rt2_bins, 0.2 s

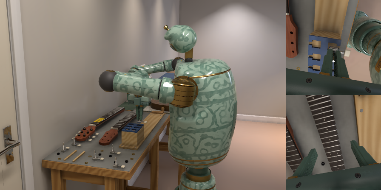R 469 -474 102, -1 0 -100, -100 3 1, 76. L 322 -52 136, 1 0 -100, -100 8 -1, 6. Base. Camera -90 1447 606, 25 -94 -22, -97 -26 1

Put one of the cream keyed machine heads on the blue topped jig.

0 128 128 128 128 128 128 79 129 128 126 128 128 128 254 128 128 128
